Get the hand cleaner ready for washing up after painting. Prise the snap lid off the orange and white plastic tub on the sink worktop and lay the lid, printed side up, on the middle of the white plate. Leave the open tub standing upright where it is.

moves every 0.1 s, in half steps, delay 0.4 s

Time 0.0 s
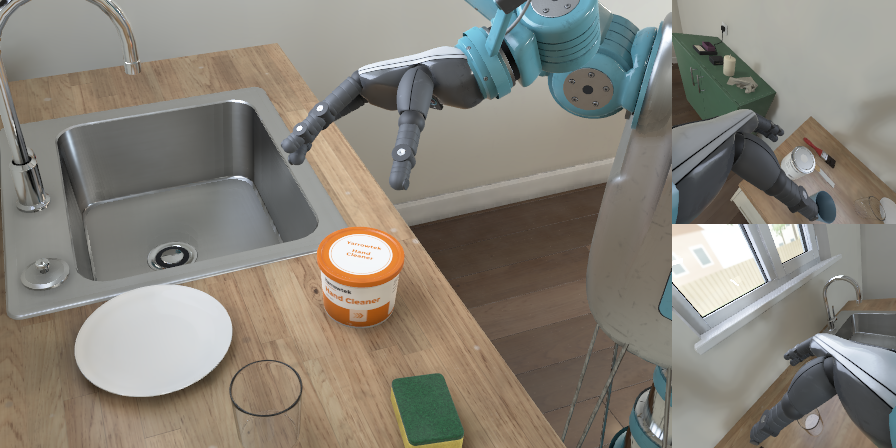C538 R505594391449547428424514564096t515488623i521606624m504606625e518561471 L598602319423548543528465589096t515512623i521394624m504394625e686628334

hold
Rt500499499i500502499
Rt500492497i500509496m500505498
Rt499485492i500517490m500513493
Rt500480487i500522484m500519487
Rt501483487i500518487m500518486
Rt500490491i500511490
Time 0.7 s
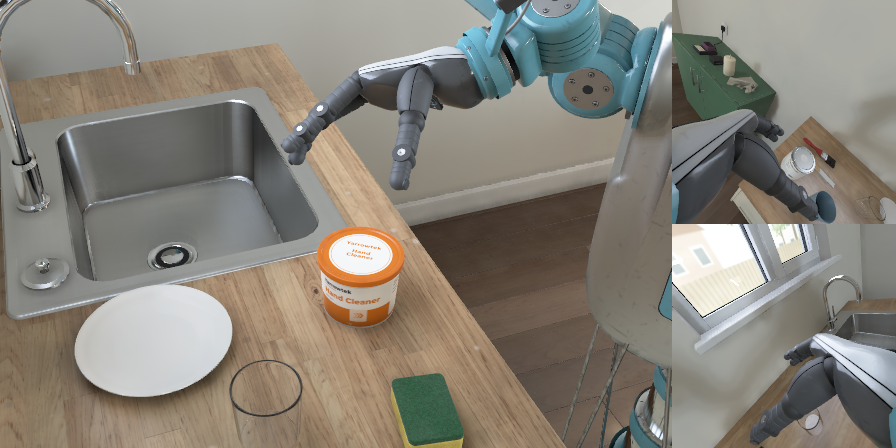C538 R505594391449547428424514564096t515488623i521606624m504606625e518561471 L598602319423548543528465589096t515512623i521394624m504394625e686628334

Rt500495495i500505494m500507494
Rt500498497
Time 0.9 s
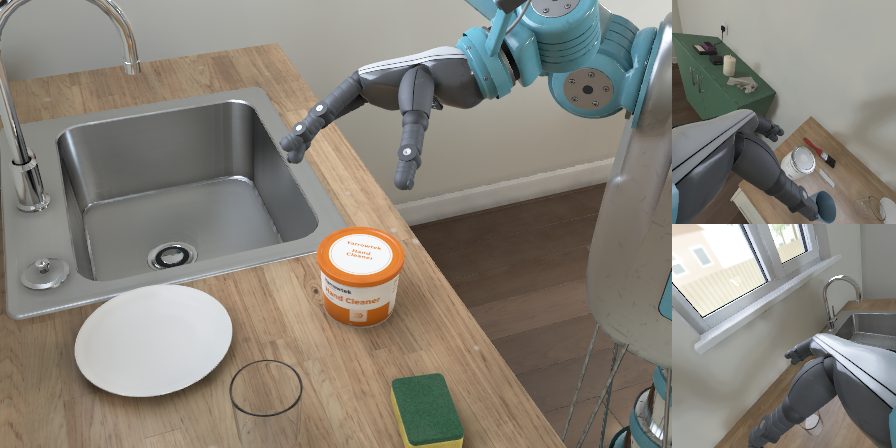C538 R505594391449547428424514564096t515478619i521615620m504614621e518561471 L598602319423548543528465589096t515512623i521394624m504394625e686628334

Rt500499498i500500499
R503504503501504498500
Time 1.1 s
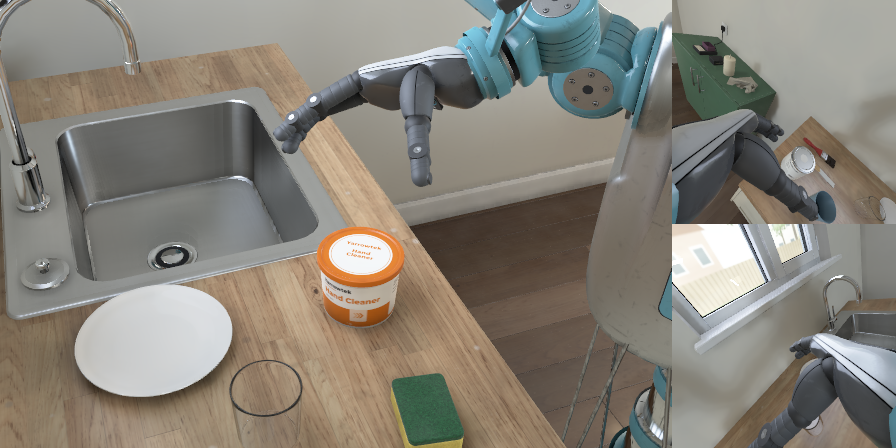C538 R505594391449547428424514564096t516467610i521627611m504626612e518561471 L598602319423548543528465589096t515512623i521394624m504394625e686628334

R509510510503512499500e514476486
R514518518505520498500e528456472
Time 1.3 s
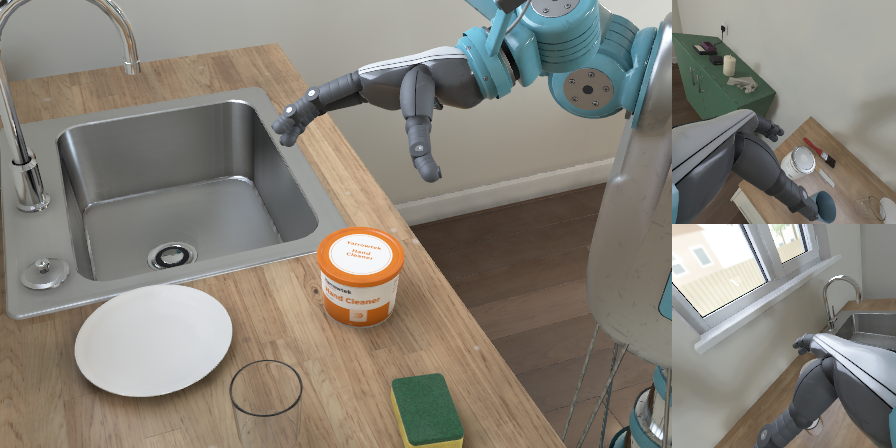C538 R505594391449547428424514564096t515464607i521630608m504630609e518561471 L598602319423548543528465589096t515512623i521394624m504394625e686628334

R521526525508528496500e533450459
R523532530508534496500
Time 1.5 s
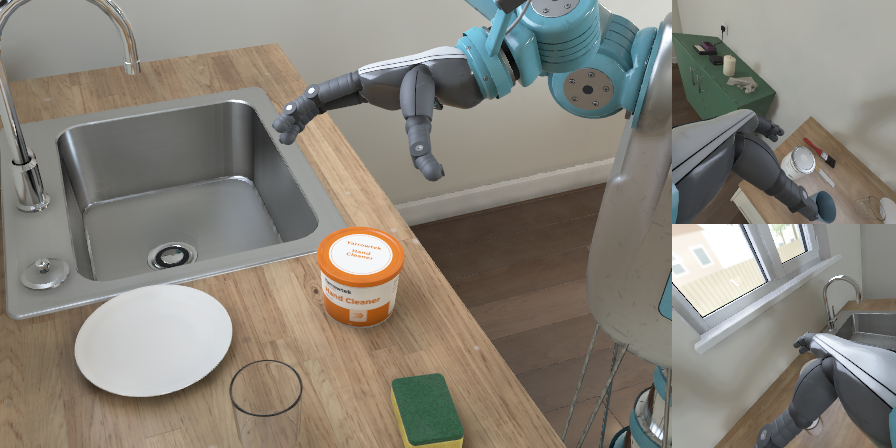C538 R505595392448547428424514564096t515464606i521630607m504631608e518561471 L598602319423548543528465589096t515512623i521394624m504394625e686628334

R523532530508534496500
R521532529508534495500
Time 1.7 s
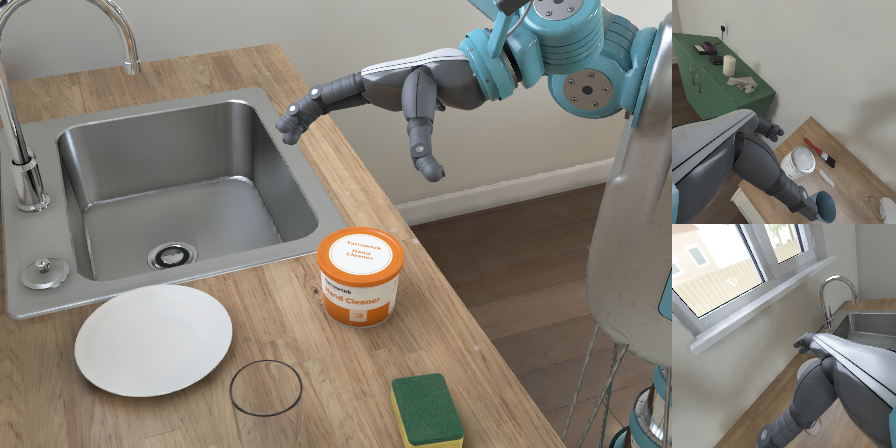C538 R506596393445548432428514568096t515464606i521630607m504631608e520556468 L598602319423548543528465589096t515512623i521394624m504394625e686628334

R521532529507534494500
R523530530507534494500
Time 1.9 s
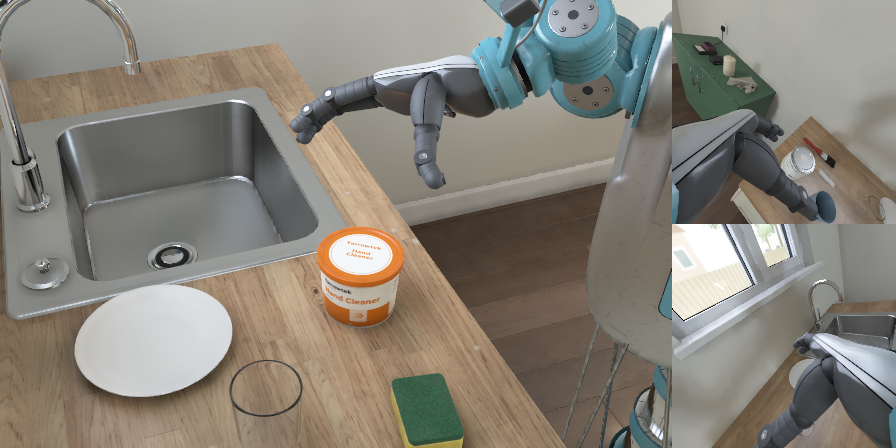C538 R508599396438551440437513576096t515464606i521630607m504631608e524551463 L598602319423548543528465589096t515512623i521394624m504394625e686628334

R521530529508534495500
R521532529508534495500e503504452
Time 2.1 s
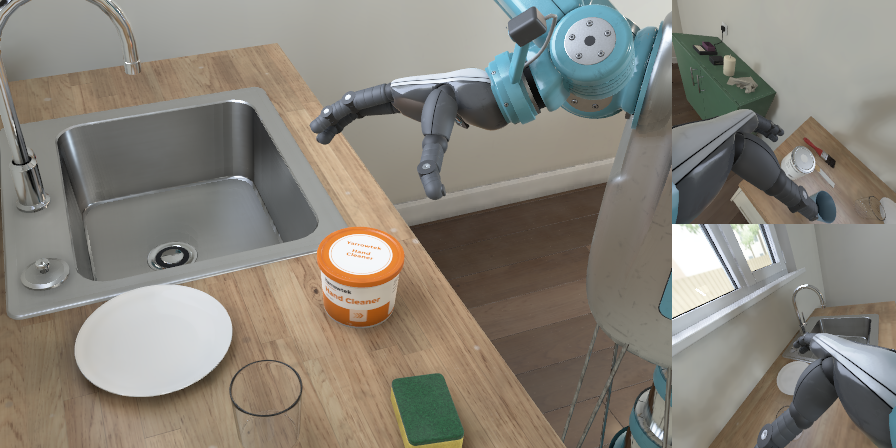C538 R510603400432553449447512584096t515464606i521630607m504631608e526549457 L598602319423548543528465589096t515512623i521394624m504394625e686628334

R521532529508536495500e498512454
R521532529508534495500e500510460
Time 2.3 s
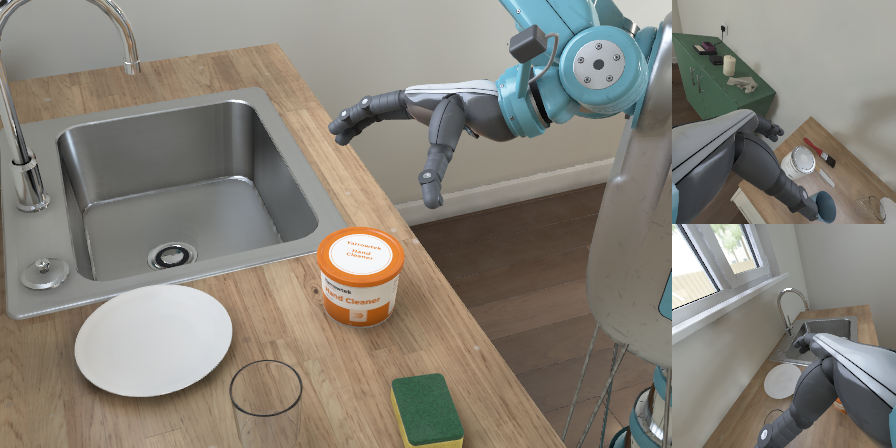C538 R513606404427555460458511590096t515464606i521630607m504631608e528547451 L598602319423548543528465589096t515512623i521394624m504394625e686628334

R519532529508534495500e501508462
R518532530508534496500e497512467
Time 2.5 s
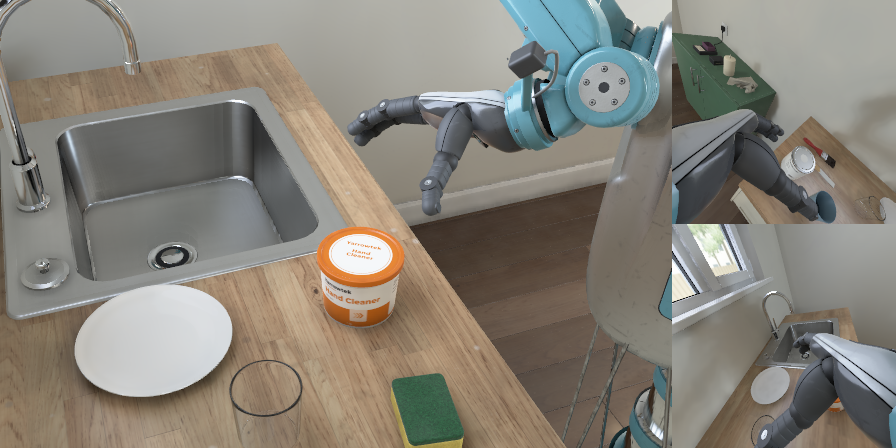C538 R515609407424557471470509595096t515464606i521630607m504631608e528548446 L598602319423548543528465589096t515512623i521394624m504394625e686628334

R518532530508534496500e492518471
R519532529508534495500e488522474
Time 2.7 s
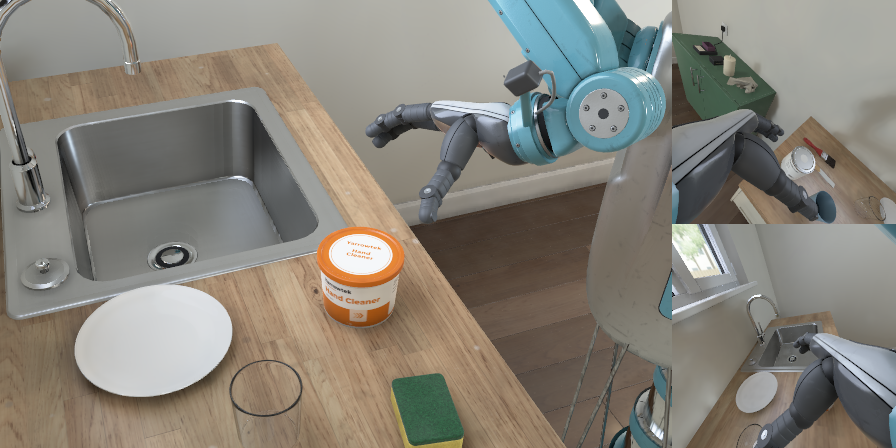C538 R517613411422560483483506598096t515464606i521630607m504631608e528549442 L598602319423548543527465589096t515512623i521394624m504394625e686628334

R519532529507534494500e487522478
R518532530507534494500e480528484
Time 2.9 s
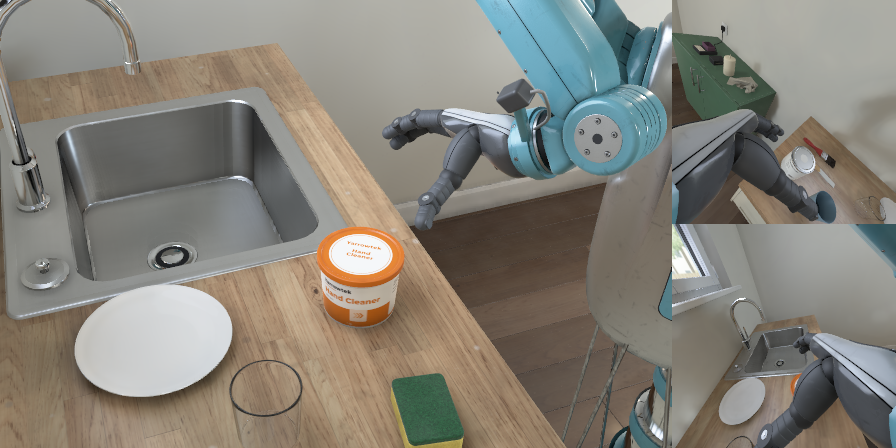C538 R519616414421561495496503600096t515464606i521630607m504631608e528550438 L598602319423548543528465589096t515512623i521394624m504394625e686628334

R518532530507534494500e479530488
R518532530508534495500e480528490
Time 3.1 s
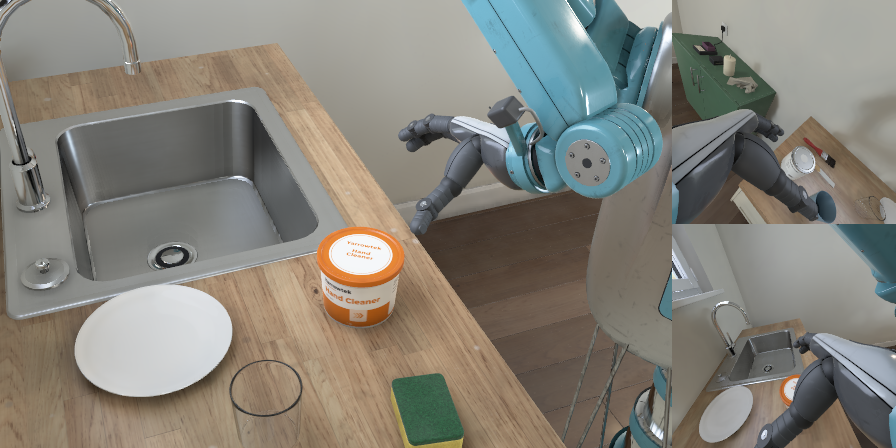C538 R521620418422562506508501600096t515464606i521630607m504631608e527552435 L598602319423548543528465589096t515512623i521394624m504394625e686628334

R517532530508536496500e476532495
R515530527506532496500e469540503
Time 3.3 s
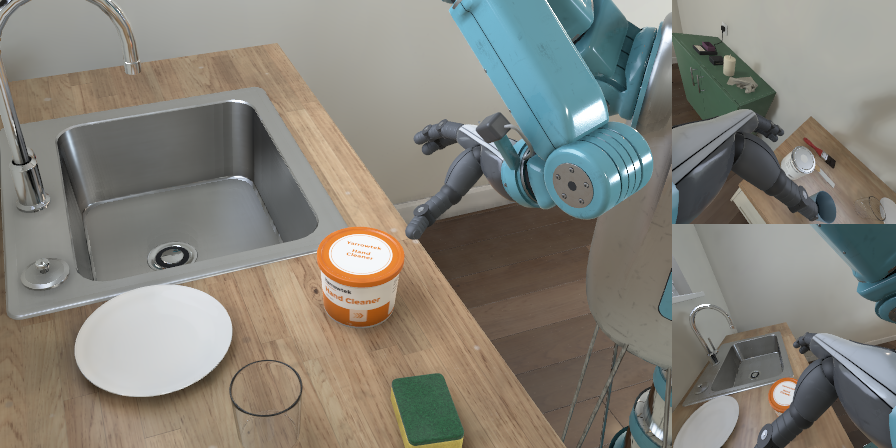C538 R524623422424563518521498598096t515464606i521630607m504631608e525555433 L598602319423548543528465589096t515512623i521394624m504394625e686628334

R512526524506526496500e469538508
R510518519503520497500
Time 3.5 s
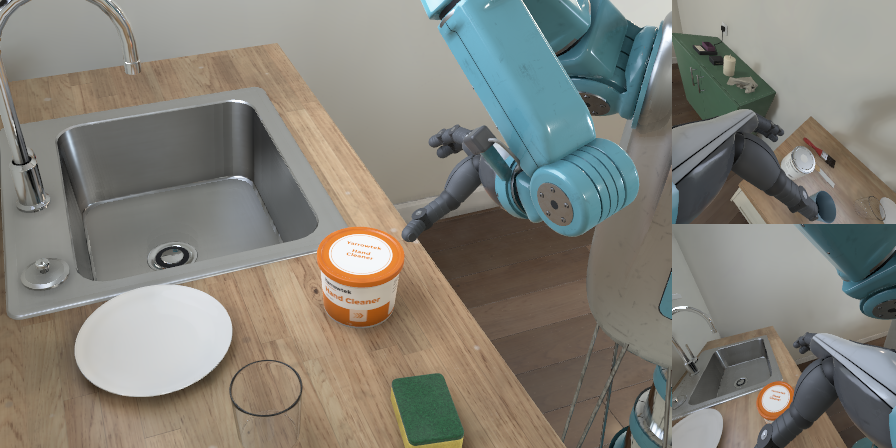C538 R526627426429564529533495594096t515464606i521630607m504631608e523558432 L598602319423548543528465589096t515512623i521394624m504394625e686628334

R508512512503514499500
R506508507503508499500
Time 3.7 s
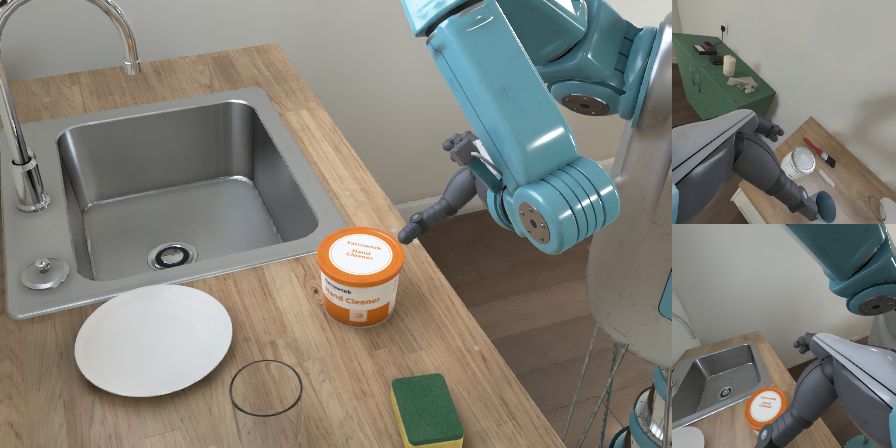C538 R528630429434564540545492589096t515464606i521630607m504631608e520562432 L598602319423548543528465589096t515512623i521394624m504394625e686628334

R501504503
hold
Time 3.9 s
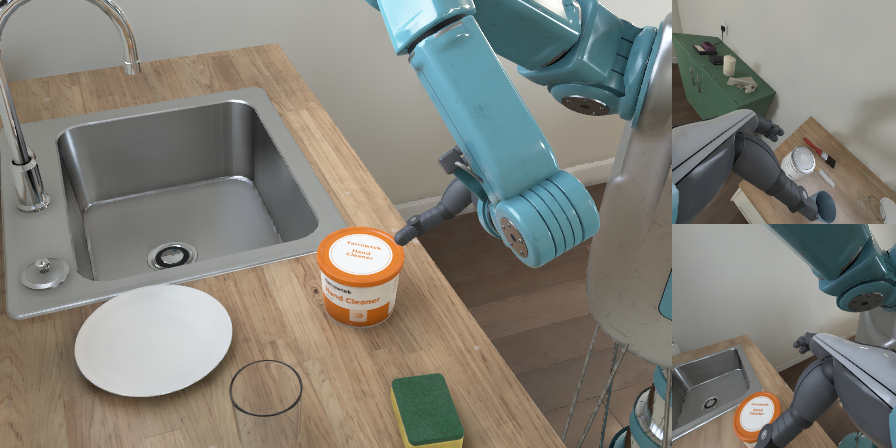C538 R529633432439564547553489584096t515464606i521630607m504631608e517565433 L598602319423548543528465589096t515512623i521394624m504394625e686628334

hold
hold
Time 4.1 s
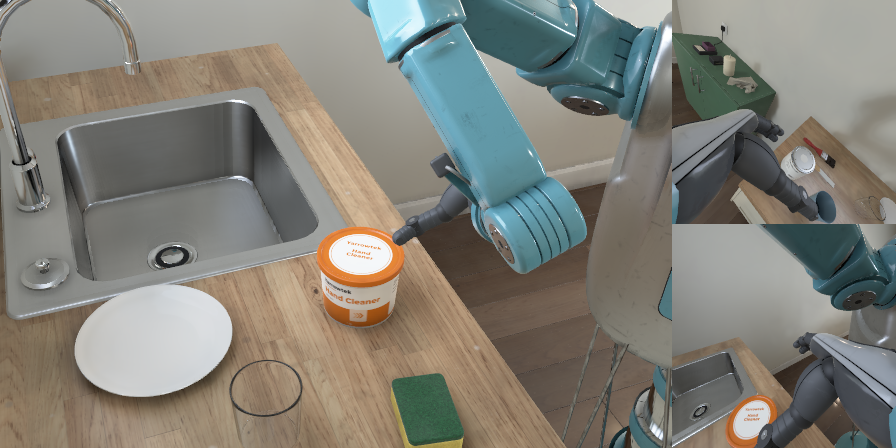C538 R530634433441564550556488582096t515464606i521630607m504631608e517566433 L598602319423548543528465589096t515512623i521394624m504394625e686628334

R500506500e508492496 L500506500
R500520500e526488482 L499522497e494524498
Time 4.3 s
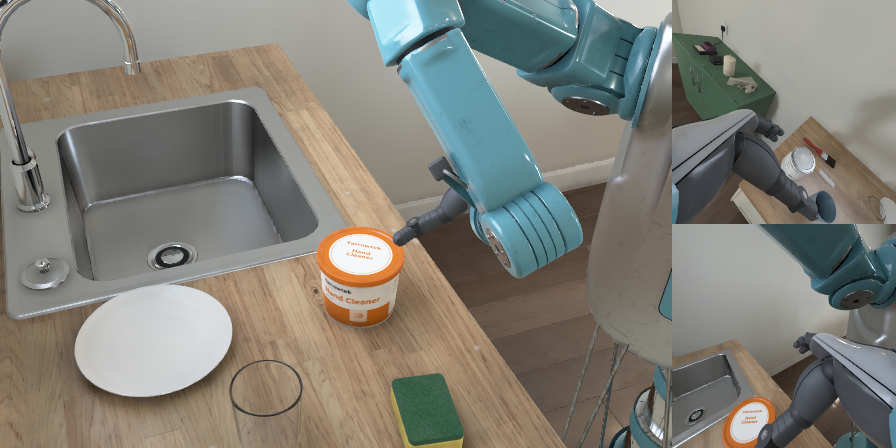C538 R530634433442564550557488581096t515464606i521630607m504631608e517566433 L598602319423548543528465589096t515512623i521394624m504394625e686628334

R501536498e533494474 L499540497e493544495
R500546496e524514477 L499548497e494552493
